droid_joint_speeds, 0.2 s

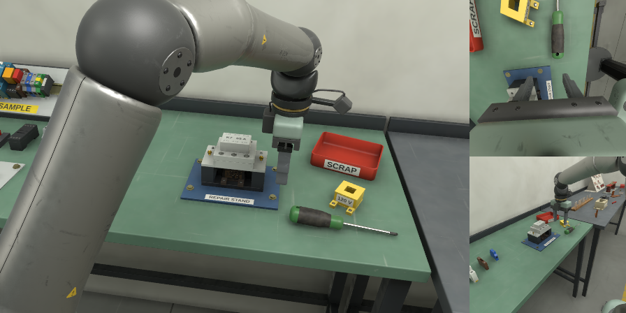R joints 49 25 23 88 -10 69 -112, 497 -281 101, 0 0 -100, -100 3 0, 60. Torso joints 416. Camera -161 -262 535, 84 9 -54, 14 -99 4

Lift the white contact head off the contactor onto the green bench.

[-0.40, 0.05, 0.09, -0.38, -0.03, 0.34, 0.36, 0.45, 0.000]
